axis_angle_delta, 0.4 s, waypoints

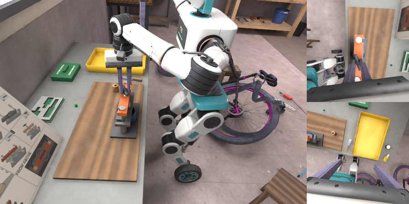R 336 -150 322, 0 0 -100, 0 -100 0, 128. L 408 296 186, 0 0 -100, 99 12 0, 18. Base. Camera 364 910 656, -9 -75 -65, -100 6 7

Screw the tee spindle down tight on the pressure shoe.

right position: 0.0 0.0 0.0
left position: 0.1 0.0 0.0; rotation: 0.00 0.01 -1.00 20.8; gripper: 1.6
